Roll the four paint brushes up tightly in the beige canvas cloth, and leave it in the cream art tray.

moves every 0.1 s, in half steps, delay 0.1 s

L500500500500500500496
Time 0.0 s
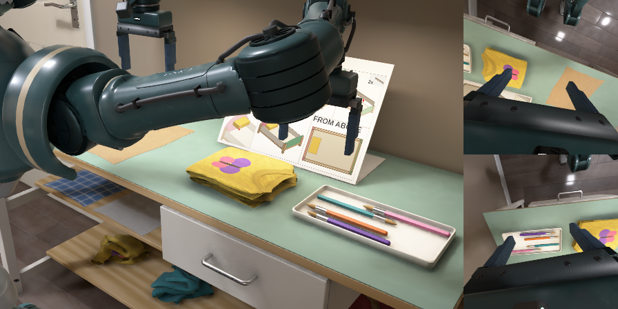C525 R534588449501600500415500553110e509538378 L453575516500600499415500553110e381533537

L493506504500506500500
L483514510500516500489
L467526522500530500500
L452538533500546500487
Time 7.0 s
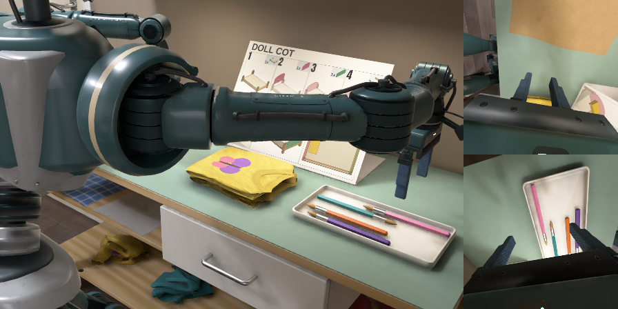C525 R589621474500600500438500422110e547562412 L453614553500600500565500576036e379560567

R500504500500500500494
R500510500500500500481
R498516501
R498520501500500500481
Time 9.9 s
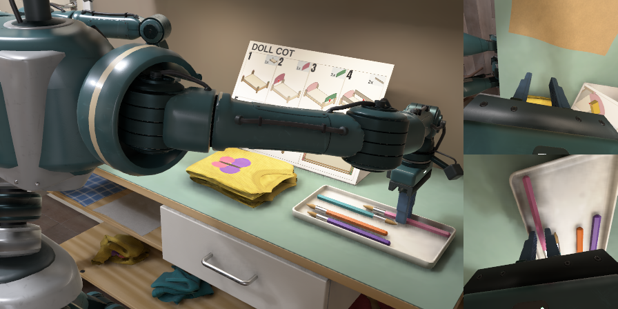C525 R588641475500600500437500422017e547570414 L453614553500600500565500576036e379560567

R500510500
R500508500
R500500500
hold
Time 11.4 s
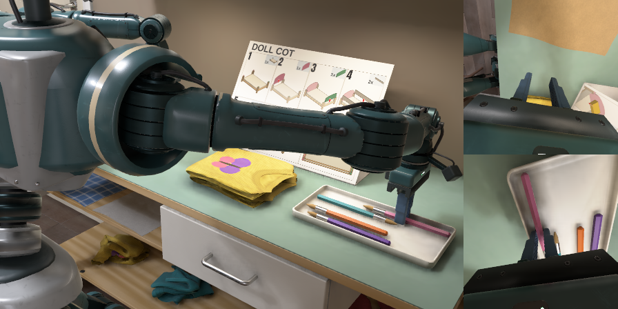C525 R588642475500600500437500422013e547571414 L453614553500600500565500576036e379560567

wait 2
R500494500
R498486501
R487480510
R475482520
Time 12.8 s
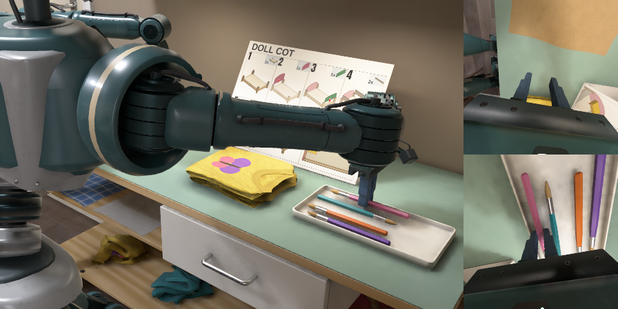C525 R571640489500600500436500423013e546571419 L453614553500600500565500576036e379560567

R498508501e500498504
R500500500500500500504e500496500
R502498499
hold
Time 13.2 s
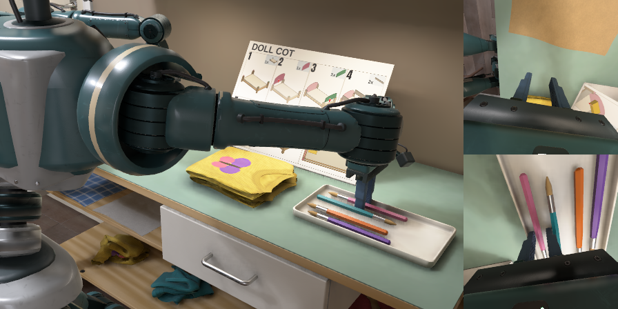C525 R571641489500600500436500423019e546571420 L453614553500600500565500576036e379560567

hold
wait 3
R500490500
R499480498500500500510
R495476496
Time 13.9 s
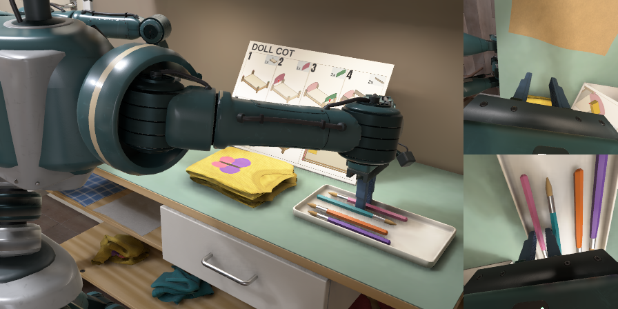C525 R571641489500600500436500423019e546570420 L453614553500600500565500576036e379560567

R493480492500500500524
R491486489
R490492483500500500521
R489496481
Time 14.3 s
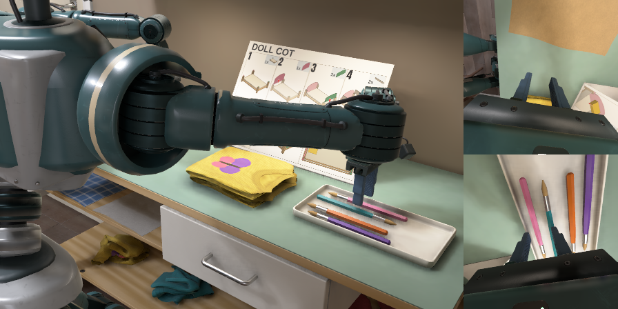C525 R570636488500600500436500423044e547569417 L453614553500600500565500576036e379560567

R488498484500500500521
R488498484
R488496484500498500520
R487496482
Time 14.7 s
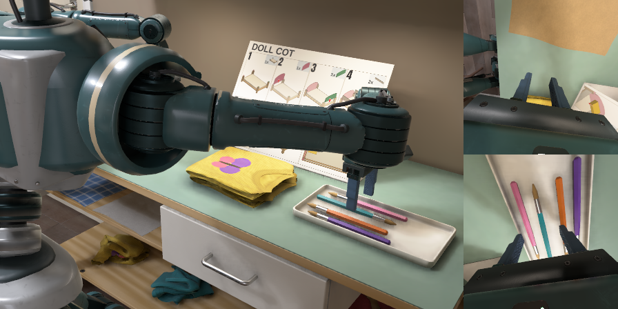C525 R567636484501600500436500423074e547568413 L453614553500600500565500576036e379560567

R488496484500500500520
R488496484
R488496484500500500513
R490498487
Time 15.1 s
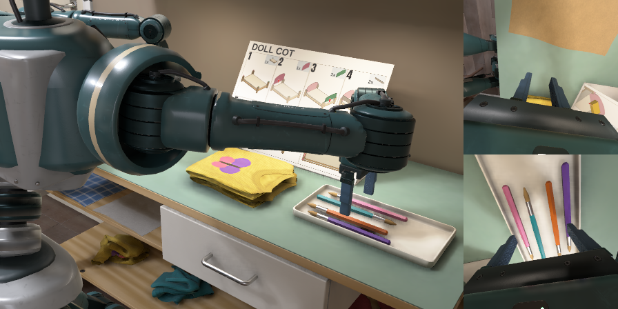C525 R564635481501600500437501423102e547568409 L453614553500600500565500576036e379560567

R494498490
hold
R499500498
hold
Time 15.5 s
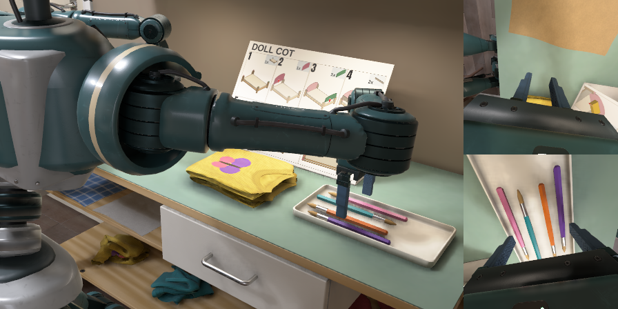C525 R563634478501600500437501423109e546568406 L453614553500600500565500576036e379560567

hold
R501500502499500503500
R502502503496500505500
R500504504494500506500
R501506506492502507500
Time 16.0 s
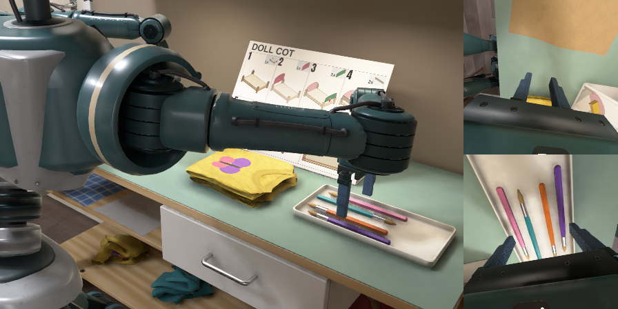C525 R563635479498600498437497423109e547568408 L453614553500600500565500576036e379560567

R501506506492502507500
R502506508492500507500
R502506508493500504500
R501506506493500504500
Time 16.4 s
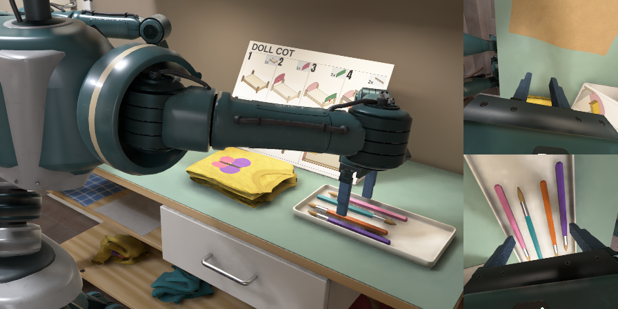C525 R564636480493600493436490423109e547569412 L453614553500600500565500576036e379560567

R502508503
R501510502
R500512500
R500512500e501496506
